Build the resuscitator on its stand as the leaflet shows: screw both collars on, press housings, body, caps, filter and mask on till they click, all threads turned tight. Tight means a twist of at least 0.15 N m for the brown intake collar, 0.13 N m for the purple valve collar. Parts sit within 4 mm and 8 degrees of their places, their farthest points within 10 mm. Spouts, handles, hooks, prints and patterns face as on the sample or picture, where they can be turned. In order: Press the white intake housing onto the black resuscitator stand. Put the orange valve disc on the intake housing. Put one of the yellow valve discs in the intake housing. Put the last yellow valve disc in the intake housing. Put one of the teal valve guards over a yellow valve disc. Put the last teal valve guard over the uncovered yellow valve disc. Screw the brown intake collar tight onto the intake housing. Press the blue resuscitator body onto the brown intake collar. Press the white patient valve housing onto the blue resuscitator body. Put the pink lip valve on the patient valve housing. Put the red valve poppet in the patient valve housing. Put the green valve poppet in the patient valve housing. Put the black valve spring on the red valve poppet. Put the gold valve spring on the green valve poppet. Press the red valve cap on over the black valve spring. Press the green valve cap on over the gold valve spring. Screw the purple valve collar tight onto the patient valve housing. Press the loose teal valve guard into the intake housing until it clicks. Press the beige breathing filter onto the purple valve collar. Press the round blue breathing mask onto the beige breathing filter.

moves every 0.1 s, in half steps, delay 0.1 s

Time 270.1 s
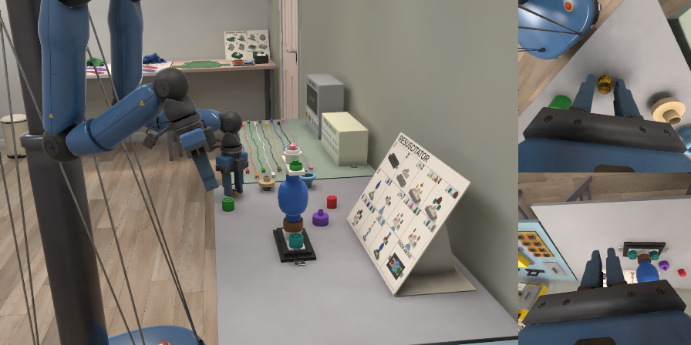C519 R471601518532594489482517597012e383580547 L474653642500600500574500567034e396582650

L500500500500500500494
hold
L500500500500500500494
hold
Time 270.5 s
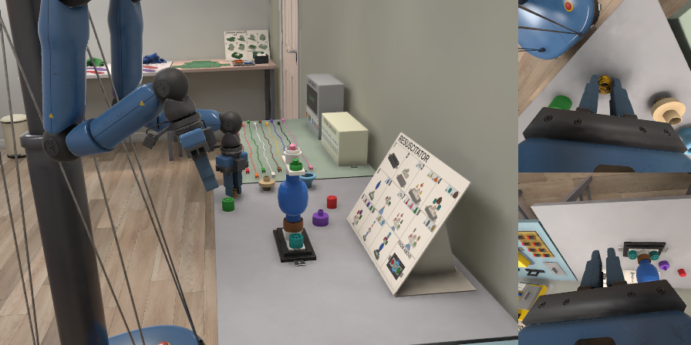C519 R471601518532594489482517597012e383580547 L474653642500600500574500567022e396582650

L500500500500500500494
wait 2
L502482497
L507466490
L520454475
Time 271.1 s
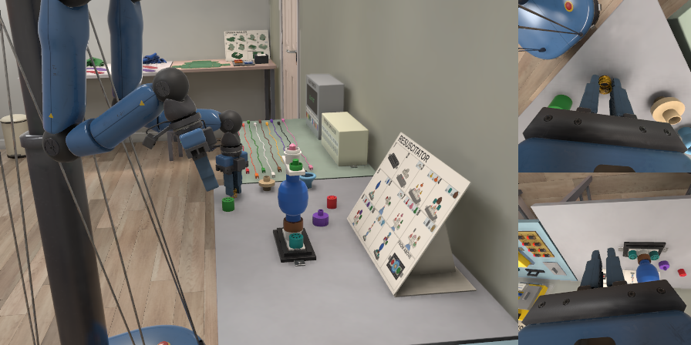C519 R471601518532594489482517597012e383580547 L474652642500600500574500567021e396582650

L532448459
L544444445
L551444435
L554446431
